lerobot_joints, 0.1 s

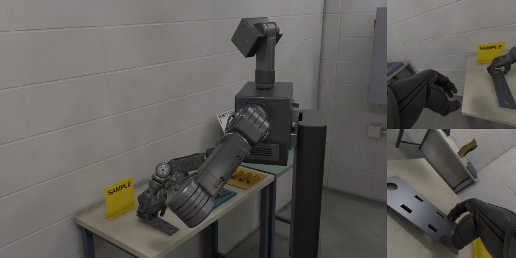R joints 28 14 -36 62 52 -49 -55, 551 -87 38, 12 -5 -99, 43 90 1, 39, tips 13 13 105, 20 64 105, 6 67 105, -8 34 48, -18 35 43. L joints 39 65 -81 132 7 -53 108, 401 154 190, 7 -44 -89, -98 -19 1, 14, tips 13 -26 104, 20 -52 105, 5 -52 105, -9 -33 56, -18 -33 50. Torso joints 937. Base. Camera -82 1283 870, 28 -92 -29, -96 -28 -3
{"right_j1.pos": 27.9, "right_j2.pos": 14.4, "right_j3.pos": -35.9, "right_j4.pos": 62.4, "right_j5.pos": 52.4, "right_j6.pos": -48.9, "right_j7.pos": -55.0, "right_grip.pos": 48, "right_thumb_x.pos": 12.6, "right_thumb_y.pos": 13.4, "right_thumb_z.pos": 104.7, "right_index_x.pos": 20.0, "right_index_y.pos": 63.6, "right_index_z.pos": 105.4, "right_middle_x.pos": 6.1, "right_middle_y.pos": 66.5, "right_middle_z.pos": 105.2, "right_ring_x.pos": -8.1, "right_ring_y.pos": 34.3, "right_ring_z.pos": 47.6, "right_little_x.pos": -18.1, "right_little_y.pos": 34.5, "right_little_z.pos": 43.2, "left_j1.pos": 39.0, "left_j2.pos": 65.5, "left_j3.pos": -80.9, "left_j4.pos": 131.9, "left_j5.pos": 7.4, "left_j6.pos": -52.7, "left_j7.pos": 108.4, "left_grip.pos": 17, "left_thumb_x.pos": 12.8, "left_thumb_y.pos": -26.0, "left_thumb_z.pos": 104.1, "left_index_x.pos": 20.1, "left_index_y.pos": -52.4, "left_index_z.pos": 105.3, "left_middle_x.pos": 5.4, "left_middle_y.pos": -52.1, "left_middle_z.pos": 105.2, "left_ring_x.pos": -8.6, "left_ring_y.pos": -33.5, "left_ring_z.pos": 55.7, "left_little_x.pos": -17.6, "left_little_y.pos": -33.0, "left_little_z.pos": 49.8, "t1.pos": 936.7, "forward.pos": 0.0, "left.pos": 0.0, "turn_left.pos": 0.0}

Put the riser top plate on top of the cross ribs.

{"right_j1.pos": 27.2, "right_j2.pos": 15.0, "right_j3.pos": -35.6, "right_j4.pos": 63.8, "right_j5.pos": 51.5, "right_j6.pos": -48.9, "right_j7.pos": -53.3, "right_grip.pos": 30, "right_thumb_x.pos": 16.5, "right_thumb_y.pos": 49.8, "right_thumb_z.pos": 91.5, "right_index_x.pos": 18.0, "right_index_y.pos": 44.9, "right_index_z.pos": 100.2, "right_middle_x.pos": 4.7, "right_middle_y.pos": 47.9, "right_middle_z.pos": 99.5, "right_ring_x.pos": -8.1, "right_ring_y.pos": 34.4, "right_ring_z.pos": 47.4, "right_little_x.pos": -17.6, "right_little_y.pos": 33.8, "right_little_z.pos": 43.7, "left_j1.pos": 38.9, "left_j2.pos": 65.5, "left_j3.pos": -80.9, "left_j4.pos": 131.9, "left_j5.pos": 7.3, "left_j6.pos": -52.8, "left_j7.pos": 108.4, "left_grip.pos": 18, "left_thumb_x.pos": 13.2, "left_thumb_y.pos": -25.8, "left_thumb_z.pos": 104.5, "left_index_x.pos": 20.0, "left_index_y.pos": -52.9, "left_index_z.pos": 105.1, "left_middle_x.pos": 5.5, "left_middle_y.pos": -52.2, "left_middle_z.pos": 105.1, "left_ring_x.pos": -8.7, "left_ring_y.pos": -33.3, "left_ring_z.pos": 55.7, "left_little_x.pos": -17.3, "left_little_y.pos": -33.1, "left_little_z.pos": 49.8, "t1.pos": 936.8, "forward.pos": 0.0, "left.pos": -0.2, "turn_left.pos": 0.0}
